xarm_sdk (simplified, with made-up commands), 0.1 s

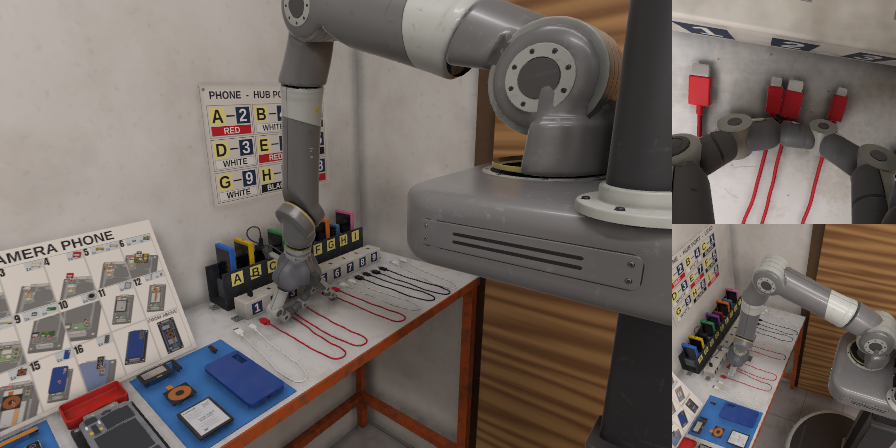R 623 -37 786, 28 -8 -96, 8 -99 10, 0, tips 0 -13 155, 30 115 165, 0 4 156, -30 115 165. Base. Camera -108 535 1267, 68 -68 -27, -72 -70 -4
arm.set_servo_cartesian([623.5, -37.1, 786.0, 174.0, -15.7, 6.0])
arm.set_gripper_position(0)
arm.move_thumb(0.0, -13.5, 155.3)
arm.move_index(30.3, 115.5, 164.7)
arm.move_middle(0.0, 3.9, 156.0)
arm.move_ring(-30.3, 115.0, 165.2)
base.move(0.0, 0.0, 0.0)

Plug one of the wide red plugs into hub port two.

arm.set_servo_cartesian([623.5, -37.2, 786.0, 173.9, -15.7, 6.0])
arm.move_thumb(0.0, -11.7, 158.0)
arm.move_index(30.3, 124.9, 157.0)
arm.move_middle(0.0, 3.6, 160.6)
arm.move_ring(-30.3, 124.9, 157.1)
